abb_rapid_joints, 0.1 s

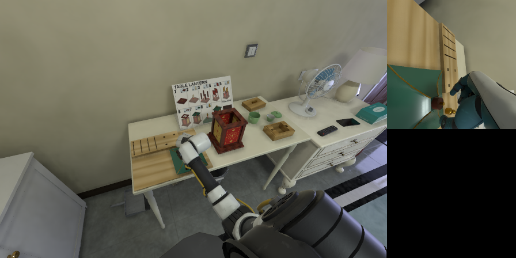R joints 9 11 97 7 -60 -38, 524 -328 105, 25 -43 -87, 87 50 0, 28, tips 15 17 124, 15 77 125, 6 43 74, -10 40 66, -22 39 59. Torso joints 445. Base. Head -34 43. Camera 60 -51 753, 60 -41 -69, -57 -82 0
MoveAbsJ [9.1,11.1,97.3,7.2,-60.0,-38.1], vmax, fine, tool0;
g_MoveTo 28.1;
Set_thumb [15.3,16.7,124.2];
Set_index [15.0,76.5,125.3];
Set_middle [6.4,43.1,73.7];
Set_ring [-9.9,40.3,65.8];
Set_little [-21.7,38.9,59.1];
Set_torso [444.7];
Set_base [0.0,0.0,0.0];
Set_head [-34.5,43.2];

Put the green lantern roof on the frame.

MoveAbsJ [8.8,10.4,94.2,6.6,-56.8,-38.6], vmax, fine, tool0;
Set_thumb [15.4,16.4,124.1];
Set_index [15.3,76.5,125.4];
Set_middle [6.4,43.2,73.1];
Set_ring [-9.9,40.0,65.1];
Set_little [-21.5,39.0,59.2];
